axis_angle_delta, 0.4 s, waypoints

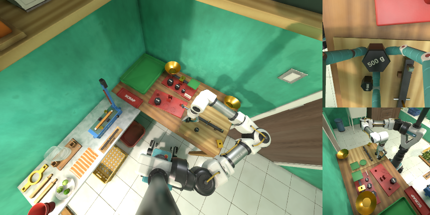R 422 -134 81, 0 0 -100, 69 -72 0, 38, tips 0 -25 199, 21 13 199, -22 13 199. Camera 122 7 935, 37 11 -92, 26 -96 -1

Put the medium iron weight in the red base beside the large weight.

position: 2.5 5.9 1.2; rotation: 0.01 -0.01 -1.00 33.2; gripper: 2.3; thumb: 0.0 2.1 -0.7; index: -2.8 -1.7 -1.2; middle: 2.8 -1.7 -1.1
